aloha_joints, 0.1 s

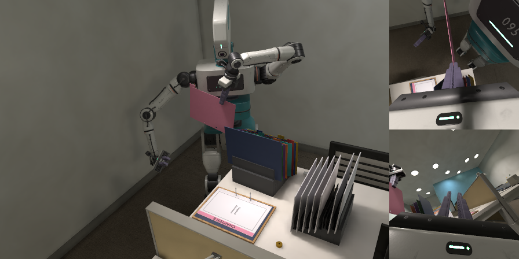R joints 25 55 -95 64 63 99 46, 422 -334 870, 72 46 52, 69 -42 -59, 20. L joints 131 23 -100 99 -33 79 -51, 314 -13 1163, -24 -30 -92, -84 53 5, 0. Torso joints 369. Base. Camera 1846 84 1891, -86 -14 -50, -11 99 -11
[2.286, 0.409, -1.752, 1.734, -0.576, 1.373, -0.883, 0.00, 0.437, 0.953, -1.660, 1.124, 1.103, 1.733, 0.803, 0.15, 0.369, 0.000, 0.000, 0.000]

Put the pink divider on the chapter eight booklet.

[2.289, 0.326, -1.736, 1.679, -0.572, 1.329, -0.849, 0.00, 0.412, 0.986, -1.671, 1.082, 1.017, 1.837, 0.713, 0.15, 0.370, 0.000, 0.000, 0.000]
